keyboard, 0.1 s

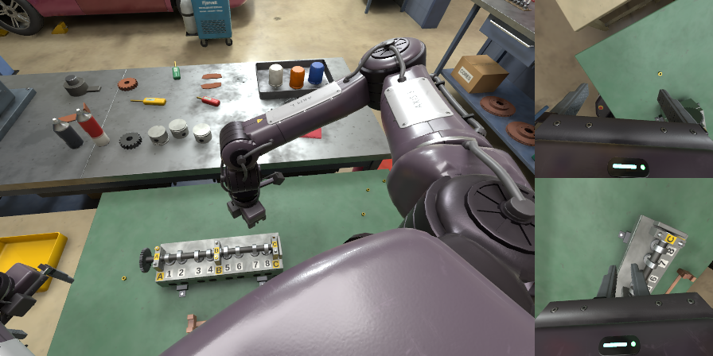R -51 619 304, 0 100 0, 53 0 -85, 22. L -496 609 90, 0 100 0, 41 0 91, 110. Base. Head -36 54. Camera 792, 0 81 59, 100 0 0

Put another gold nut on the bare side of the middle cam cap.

R> d22 f4 w6 q4
